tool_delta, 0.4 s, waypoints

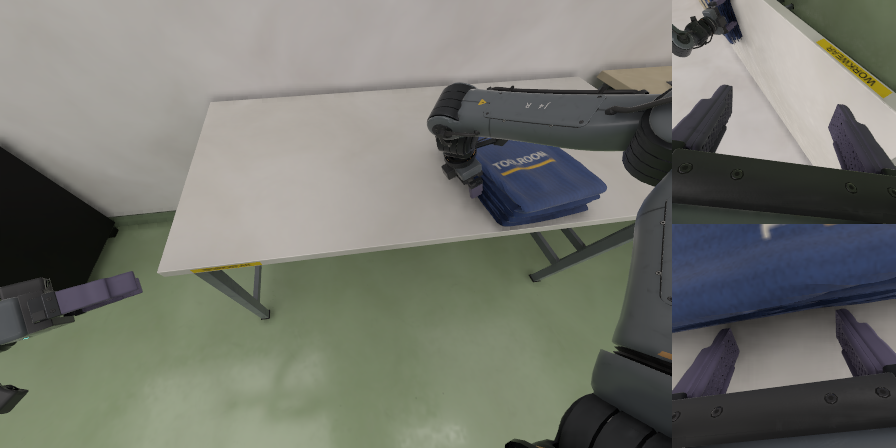R 380 486 465, 53 83 16, 29 1 -96, 94. L -337 361 113, 72 42 55, -59 79 18, 94. Base. Head -23 57. Camera 1316, 0 84 54, 100 0 0

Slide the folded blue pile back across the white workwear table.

R533499521499503501500 L500500501501501499500 B500500500
